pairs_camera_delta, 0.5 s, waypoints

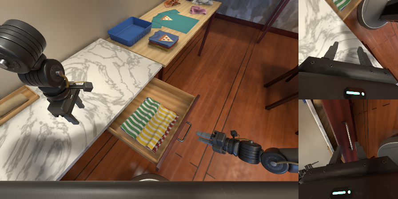R 260 190 700, -71 -11 69, 41 73 54, 41. L -270 53 517, 1 58 81, 0 81 -58, 60. Base. Head 0 54. Camera 1464, 0 -58 -81

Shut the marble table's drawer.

R: position x=-51 y=-3 z=+55 rotation rx=+0.0 ry=-0.4 rz=+0.3 | L: position x=+0 y=+0 z=+0 rotation rx=+0.1 ry=-0.1 rz=-0.1 grip=-1 | base forward=+0 left=+0 turn_left=+0.0 | head pan=+0.1 tilt=+0.0
